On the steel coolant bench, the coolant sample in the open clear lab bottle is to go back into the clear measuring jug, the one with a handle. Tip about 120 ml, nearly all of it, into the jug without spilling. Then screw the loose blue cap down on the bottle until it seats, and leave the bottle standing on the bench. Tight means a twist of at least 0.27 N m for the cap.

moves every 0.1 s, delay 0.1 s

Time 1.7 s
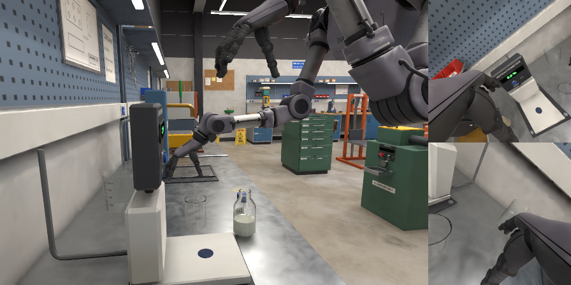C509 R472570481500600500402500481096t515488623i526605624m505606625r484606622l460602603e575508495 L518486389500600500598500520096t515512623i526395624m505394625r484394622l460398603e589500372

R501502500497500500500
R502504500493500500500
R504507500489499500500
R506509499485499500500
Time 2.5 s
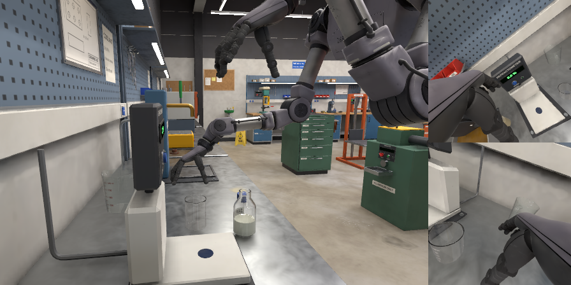C509 R479576478502592462402494481096t515488623i526605624m505606625r484606622l460602603e580512506 L518486389500600500598500520096t515512623i526395624m505394625r484394622l460398603e589500372

R525507496475501499500
R527505495475501499500
R530504493476502499500
R533503491476502498500
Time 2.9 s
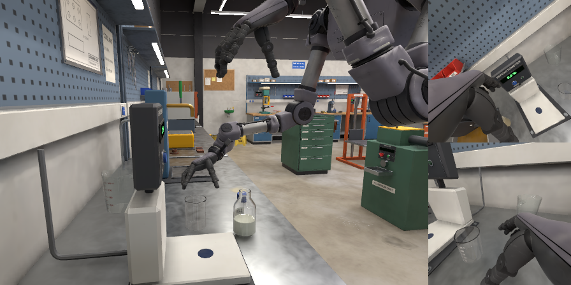C509 R489577475503577436402491484096t515488623i526605624m505606625r484606622l460602603e585514514 L518486389500600500598500520096t515512623i526395624m505394625r484394622l460398603e589500372

R535503488476503498500
R537503485476503497500
R543506480476504496500
R545508476476506495500
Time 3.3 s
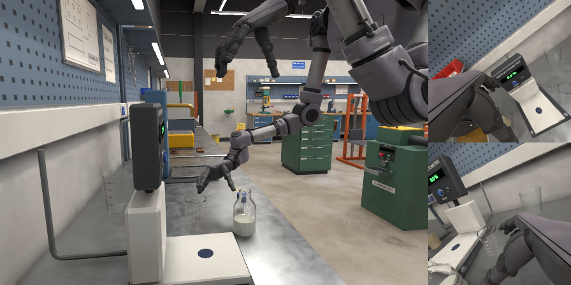C509 R506578468502548412401492493096t515488623i526605624m505606625r484606622l460602603e597515522 L518486389500600500598500520096t515512623i526395624m505394625r484394622l460398603e589500372

R542509475480506495500
R534509477484505495500
R526507481488504496500
R519505487492503497500
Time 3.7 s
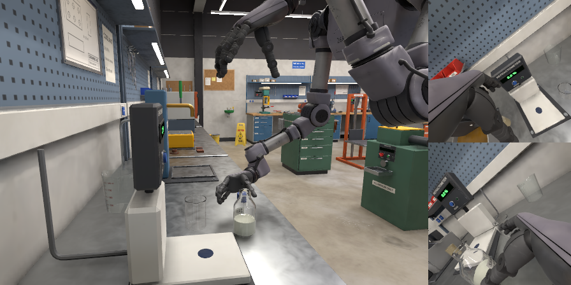C509 R520580459498527404400498502096t515488623i526605624m505606625r484606622l460602603e604516520 L518486389500600500598500520096t515512623i526395624m505394625r484394622l460398603e589500372

R510503493
hold
R500500500500500500500
hold
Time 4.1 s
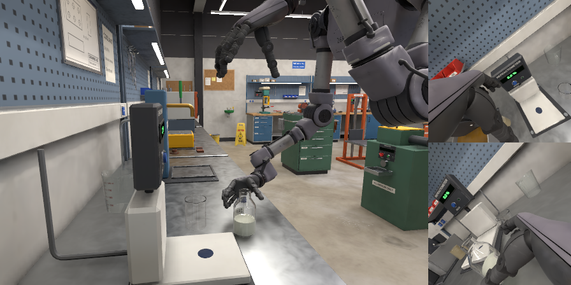C509 R524581457496523403400500504096t515488623i526605624m505606625r484606622l460602603e606516518 L518486389500600500598500520096t515512623i526395624m505394625r484394622l460398603e589500372

R500501500t500502501i500499501m500498500r500498500l500499501
R499505496t500505501i500495501m500495500r500495500l501497502
R499509490t500504501m500495500
R499510482t500504501i500496500m500495500r500495500
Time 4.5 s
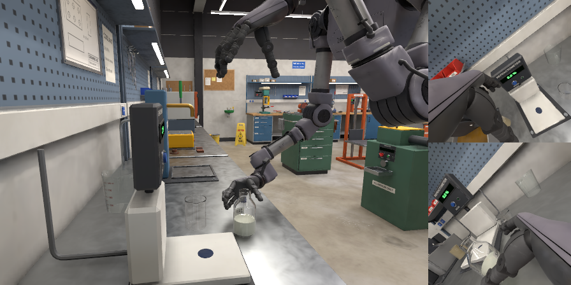C509 R524583455496523403400500504093t515492624i525598627m505602625r484602622l461599605e604516517 L518486389500600500598500520096t515512623i526395624m505394625r484394622l460398603e589500372

R499509475t500506500i500499499m500495500r500495500l501496502
R498507471i500498498m500495500r500495500l501496502
R498505470500500500500t500504500i500497498m500495500r500495500l501496502
R498503474t500504500m500495500r500495500l501496502
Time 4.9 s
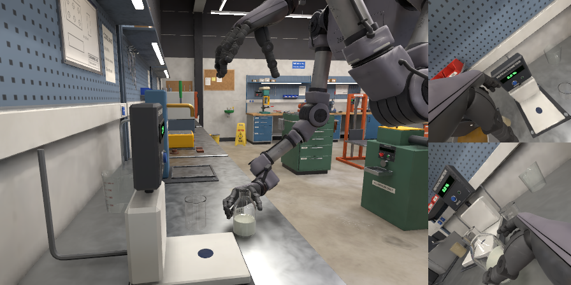C509 R523586444496522403400500504082t515498624i525593626m505596625r485596622l462595607e598516509 L518486389500600500598500520096t515512623i526395624m505394625r484394622l460398603e589500372

R499502479t500505500i500502499m500495500r500495500l501496502
R499501484i500499500m500496500
R499500488t500504500i500497500m500499500
R499500493t500512500i499490500m500497500
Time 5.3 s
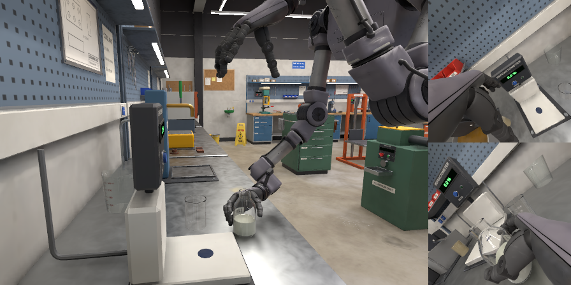C509 R523586436496522403400500504073t515503624i525591626m505591625r485591622l463589609e595515505 L518486389500600500598500520096t515512623i526395624m505394625r484394622l460398603e589500372

Rt499500500i500499500m500499500
hold
Rt500498500i500499500m500499500r500498500l500499500
Rt500499500m500495500r500495500l501496500
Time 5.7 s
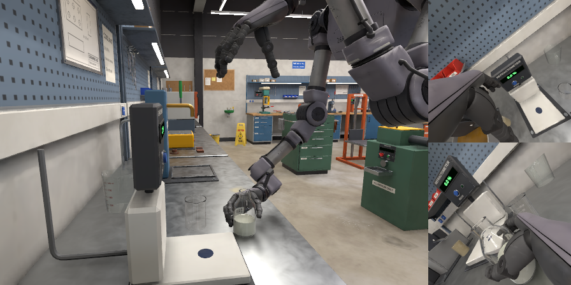C509 R523587436496523403400500504070t515505624i524589626m505590625r485591622l463589609e594515504 L518486389500600500598500520096t515512623i526395624m505394625r484394622l460398603e589500372

Rl501496500
Rt500499500i500496500m500495500r500495500l500502499
Ri500496500m500495500r500495500
Ri500496500m500495500r500495500
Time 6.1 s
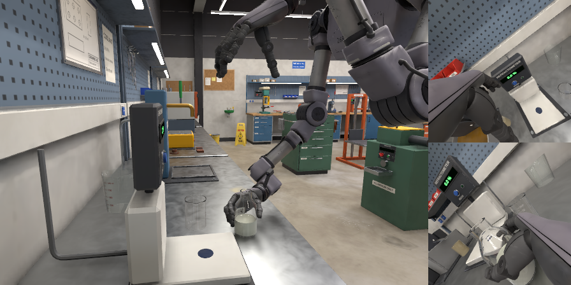C509 R523587436496523403400500504065t515504624i524584626m505585625r486586622l464584611e594515504 L518486389500600500598500520096t515512623i526395624m505394625r484394622l460398603e589500372

Ri500495500m500495500r500495500
Ri500495500m500495500r500499500
Ri500495500m500499500
Ri500495500m500501500r500501500
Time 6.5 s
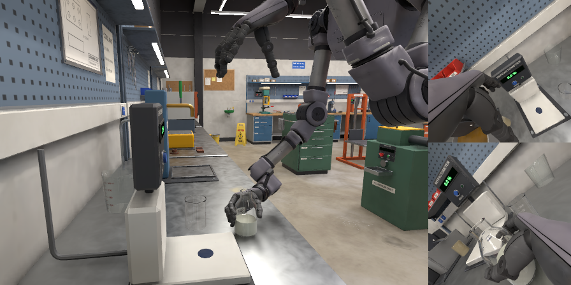C509 R523587436496523403400500504061t515503624i523578626m505580625r486582622l464584610e594515504 L518486389500600500598500520096t515512623i526395624m505394625r484394622l460398603e589500372

Ri500499500m500499500l499504499
Rt501517500i499492499m500495499r500498500l499503499
Rt502533496i499485497m500490498r500496500
Rt503544491i498478495m500488497r500494499l500499500
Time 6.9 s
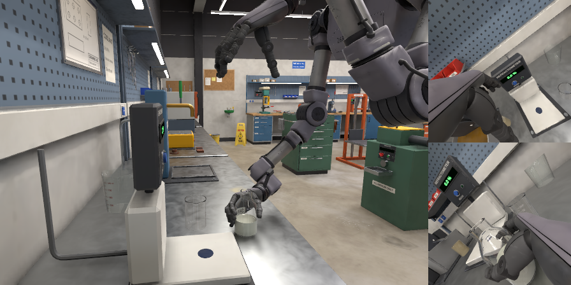C509 R523587436496523403400500504056t515507624i523576625m505579625r486582622l464587610e594515504 L518486389500600500598500520096t515512623i526395624m505394625r484394622l460398603e589500372

Rt503540492m500487497
Rt503540491i498475494m500484496r501493499l500498500
Rt503536492m500484496r501492499
hold
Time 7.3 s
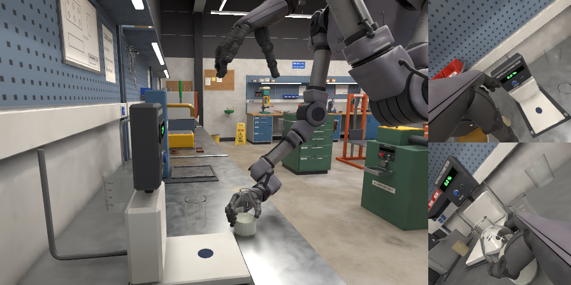C509 R523587436496523403400500504049t515512624i523575625m505578625r486582621l464585610e594515504 L518486389500600500598500520096t515512623i526395624m505394625r484394622l460398603e589500372

Rl500498500
hold
hold
R500500501t504538491l500498500
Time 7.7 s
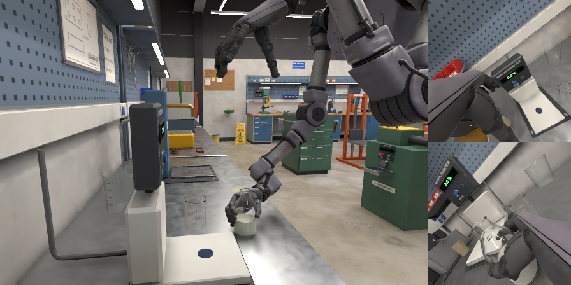C509 R523587436496523403400500504050t515511624i523575625m505577625r486582621l464585609e594515504 L518486389500600500598500520096t515512623i526395624m505394625r484394622l460398603e589500372

hold
hold
hold
R500493500
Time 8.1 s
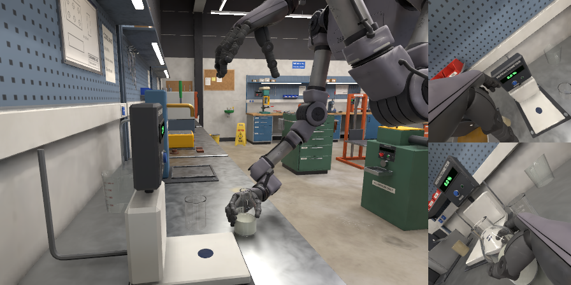C509 R523587436496523403400500504050t515511624i523575625m505577625r486581621l464584609e594515504 L518486389500600500598500520096t515512623i526395624m505394625r484394622l460398603e589500372

R499484501
R497474504
R492467508500502500500
R486460516500505500500l499498500
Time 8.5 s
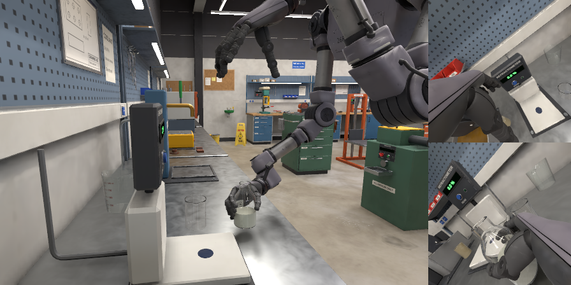C509 R522579437496523403400500504050t515511624i523575625m505577625r486581621l464584609e603516505 L518486389500600500598500520096t515512623i526395624m505394625r484394622l460398603e589500372

R481458523500507501500
R477461529500509501500l499498500
R473466533500510501500t503539491l499497500
R471471537500511501500l499497501
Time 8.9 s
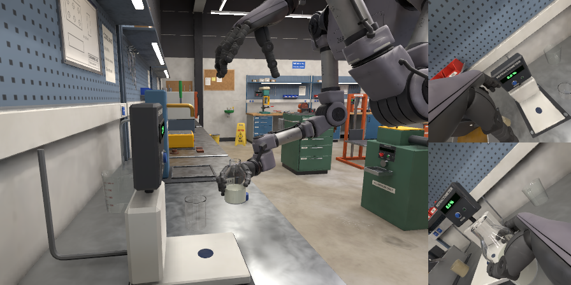C509 R512562449484523404401499516050t515511624i523574625m505577625r486581621l464583609e615515507 L518486389500600500598500520096t515512623i526395624m505394625r484394622l460398603e589500372

R471476537500511501500l499497501
R474481534500511500500l499497501
R478487528500509500500l499498500
R483491521500506500500l499499500
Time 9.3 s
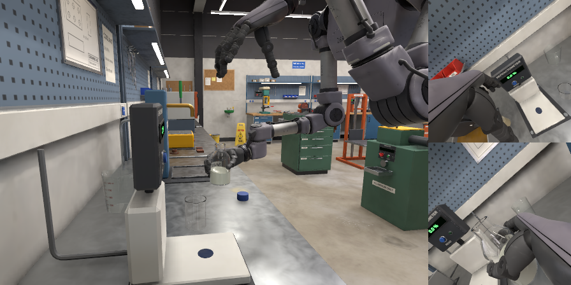C509 R501554463471523407405499530050t515511624i523574625m505577625r486581621l464583609e614516512 L518486389500600500598500520096t515512623i526395624m505394625r484394622l460398603e589500372

R487493516501504500500l499499500
R493497508501503500500l499498500
Rl499498500
Rl499498500
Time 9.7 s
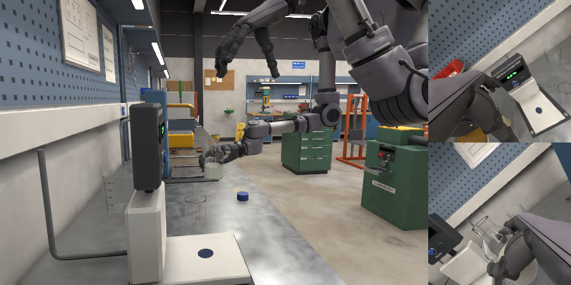C509 R497552467467524409406499534049t515511624i523574625m505577625r486581621l464583609e612516514 L518486389500600500598500520096t515512623i526395624m505394625r484394622l460398603e589500372

Rl499497500
Rl499497500 B500499500
Rl499497501 B500495503
Rl499496501 B502487509
